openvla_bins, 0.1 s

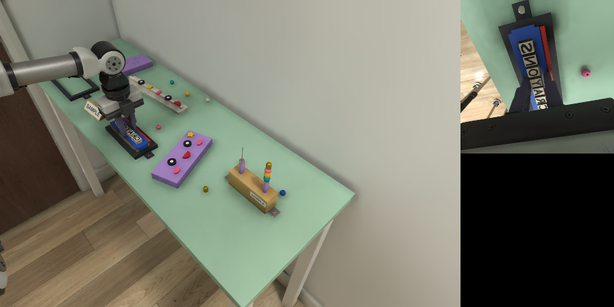R -297 -71 896, -1 70 71, 73 -48 49, 23. Base. Camera 629, 1 -70 -71

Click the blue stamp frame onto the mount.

127 120 121 128 128 128 53 128 128 128
